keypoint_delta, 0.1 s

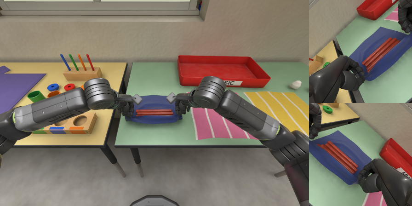R 109 441 338, -5 99 -10, -18 9 98, 0, tips 13 50 120, 18 61 126, 4 55 124, -12 53 121, -28 55 110. L -111 444 335, 5 99 -10, -17 -9 -98, 0, tips 17 -44 122, 22 -57 126, 4 -55 124, -12 -51 121, -28 -53 109. Base. Head 0 40. Camera 511, 0 74 68, 100 0 0

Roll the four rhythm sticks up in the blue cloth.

R500497507502499495502500495t506520489i502477491m501494497r500500500l500500500 L501495507498499495498500495t502480490i498516494m501506497r500500500l500500500
